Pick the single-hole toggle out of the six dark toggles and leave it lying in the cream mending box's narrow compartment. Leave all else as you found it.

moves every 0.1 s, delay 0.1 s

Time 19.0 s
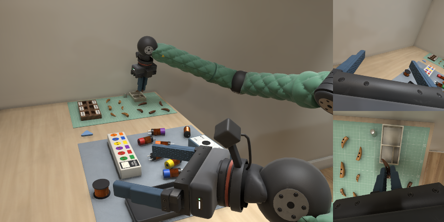C522 R472606586486597521582500558011e594600601 L488561347409507540540502592110e631623271

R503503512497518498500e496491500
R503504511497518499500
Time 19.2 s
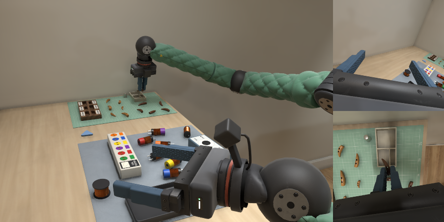C522 R472607589490597521588499547011e593599601 L488561347409507540540502592110e631623271

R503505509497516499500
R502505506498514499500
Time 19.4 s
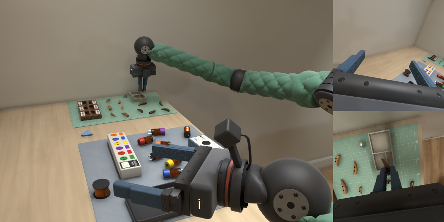C522 R472608591493598519594500535011e593599601 L488561347409507540540502592110e631623271

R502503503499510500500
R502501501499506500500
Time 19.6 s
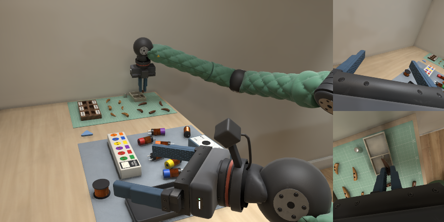C522 R472610592496598518597499526011e593599601 L488561347409507540540502592110e631623271

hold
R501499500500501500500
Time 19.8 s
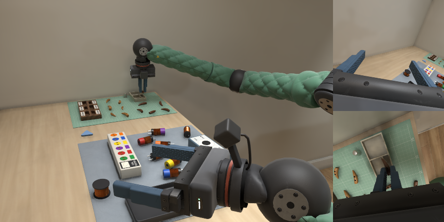C522 R473610593496598518597500523011e593599601 L488561347409507540540502592110e631623271

hold
hold
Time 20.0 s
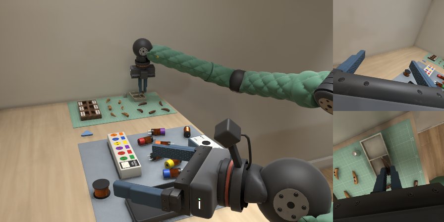C522 R473611593496598518598500522011e593599601 L488561347409507540540502592110e631623271

R503500500497502500500
R504502500493504499500
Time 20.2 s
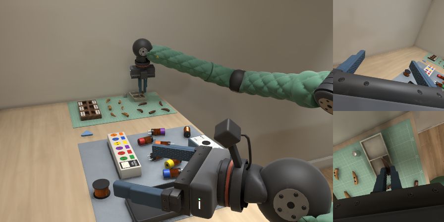C522 R473611593496598518598500522011e593599601 L488561347409507540540502592110e631623271

R503506500490505498500
R501508500489506498500
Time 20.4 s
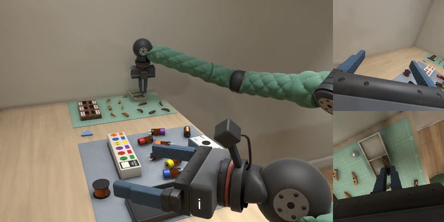C522 R473612593498599512598500519011e593600600 L488561347409507540540502592110e631623271

R501508500492504499500
R501506500
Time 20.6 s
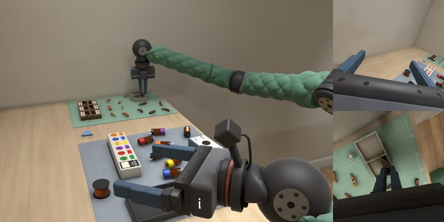C522 R473614593500600504599500514011e592601600 L488561347409507540540502592110e631623271

R501503499
R501501499
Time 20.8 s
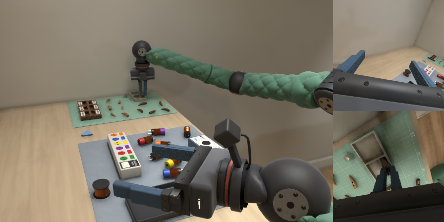C522 R473616593500600503599500514011e593601600 L488561347409507540540502592110e631623271

hold
hold
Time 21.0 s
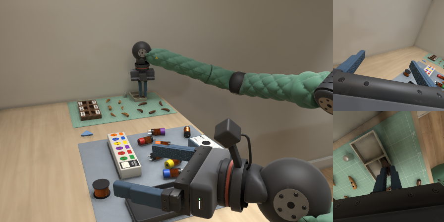C522 R473616593500600503599500514011e593602600 L488561347409507540540502592110e631623271

hold
R502498500500500500510
R502498500500500500507
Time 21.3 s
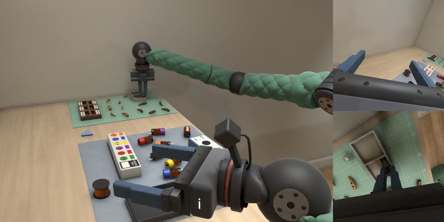C522 R473616593500600503599500514011e593602600 L488561347409507540540502592110e631623271

hold
hold
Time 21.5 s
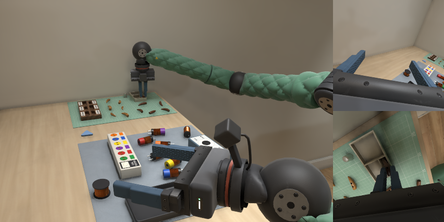C522 R473616593500600503599500514018e593602600 L488561347409507540540502592110e631623271

hold
hold
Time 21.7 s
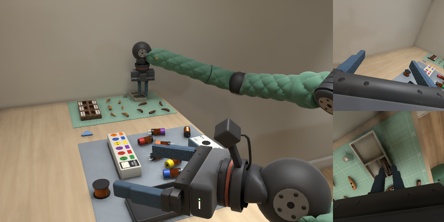C522 R473616593500600503599500514018e593602600 L488561347409507540540502592110e631623271

R501493499500500500509
R501486499
